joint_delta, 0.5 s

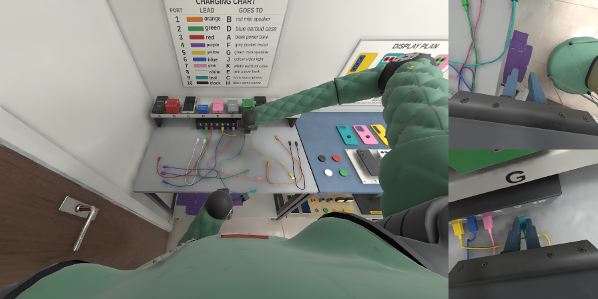R joints 86 45 -123 109 42 -56 97, 753 -245 837, 44 -7 -89, -17 -99 0, 12. L joints -13 11 -49 137 -8 -101 -51, 336 -61 845, 28 -18 -94, -95 10 -30, 21. Torso joints 802. Base. Head -9 54. Camera 131 -16 1551, 57 -9 -82, -16 -99 0

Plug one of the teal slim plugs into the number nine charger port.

R499495504482511508487489 B500500500
